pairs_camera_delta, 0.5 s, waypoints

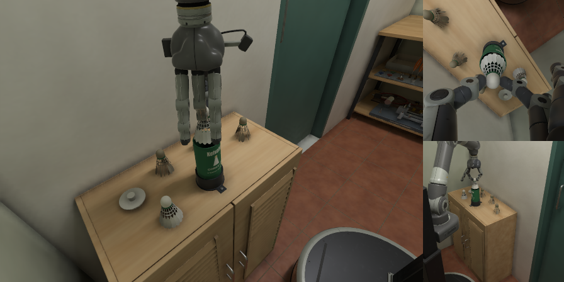R -19 -75 494, 6 76 65, -3 65 -76, 20, tips 0 -24 175, 30 101 174, 0 20 177, -30 101 174. Camera 515, -6 -76 -65

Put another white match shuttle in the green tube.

position x=+1 y=+38 z=+33 grip=-15 thumb thumb_x=+0 thumb_y=+8 thumb_z=-3 index index_x=+0 index_y=+0 index_z=+0 middle middle_x=+0 middle_y=-13 middle_z=-5 ring ring_x=+0 ring_y=+0 ring_z=+0
